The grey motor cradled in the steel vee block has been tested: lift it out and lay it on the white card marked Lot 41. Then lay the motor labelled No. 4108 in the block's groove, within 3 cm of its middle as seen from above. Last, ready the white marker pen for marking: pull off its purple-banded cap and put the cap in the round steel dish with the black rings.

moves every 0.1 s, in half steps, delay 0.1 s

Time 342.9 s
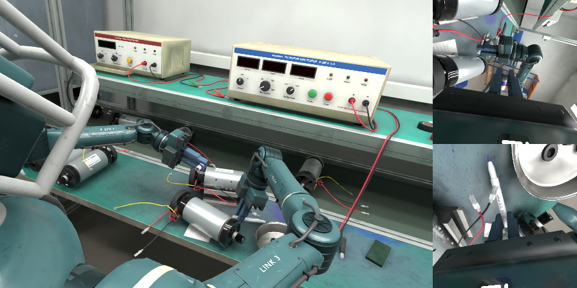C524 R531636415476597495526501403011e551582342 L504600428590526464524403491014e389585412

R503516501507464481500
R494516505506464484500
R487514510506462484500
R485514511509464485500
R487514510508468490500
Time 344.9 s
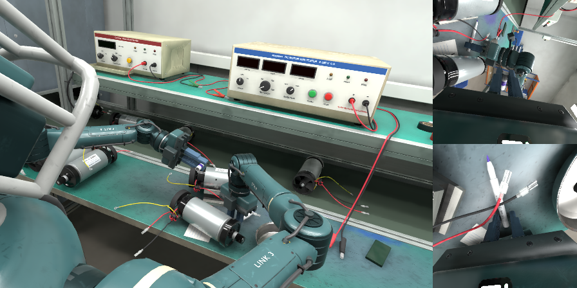C524 R528644417500600500569500427022e549583344 L504600428590526464524403491014e389585412

R500484500
R500464500
R500436500
R500412500500500500503
R494396496506494508500
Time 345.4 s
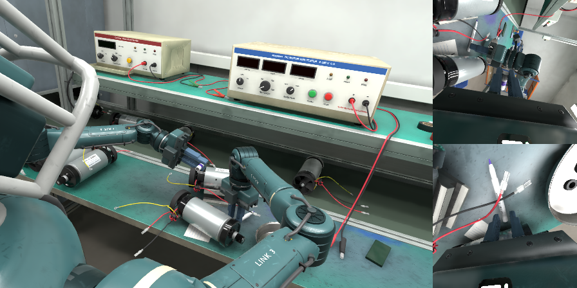C524 R528633417500600500569500427022e549577344 L504600428590526464524403491014e389585412

R486394493512488517505
R478404486519480527500
R470422483522474534503 L502500499
R469434481526472539500 L515500493
R469442481526472539500 L532502488
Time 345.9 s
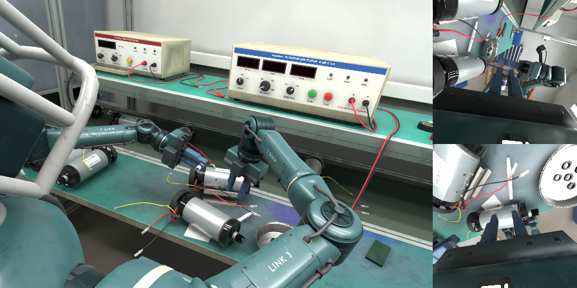C524 R523608414476596514577527442030e557573334 L505600428590526464524403491014e390585412

R471446480526474537500 L550504479
R472448482523476536504 L564504475
R477458484520480528500 L560504477
R484472490514486520500 L543504483
R490486493507492510500 L523502492
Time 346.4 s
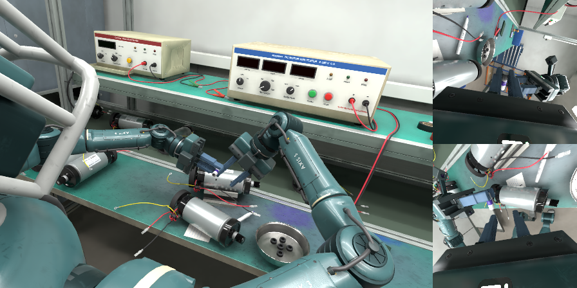C524 R516594409445580524573560468034e562578326 L519601422589526464525404491014e402585410

hold
L500500500
hold
hold
R498506510
R497514521501500502496
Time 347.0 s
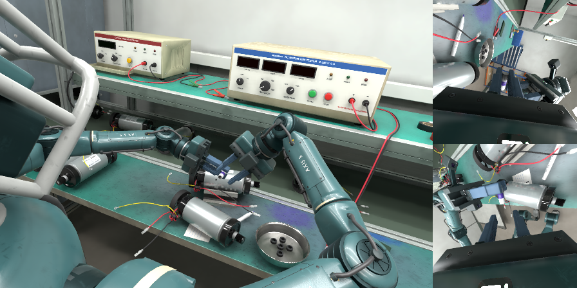C524 R515593408442578524572563471034e562578327 L520601421589526464524403491014e402585410

R495522528
R495526533500500500494
R491524528
R491520519
R494512511
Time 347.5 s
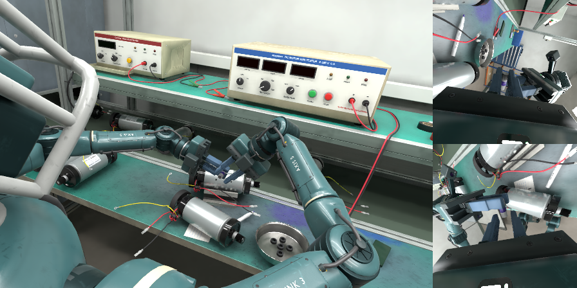C524 R513599415441577524572563471026e559580331 L520601421590526464524403491014e402585410

hold
hold
R502500499500500500474
hold
R500500500
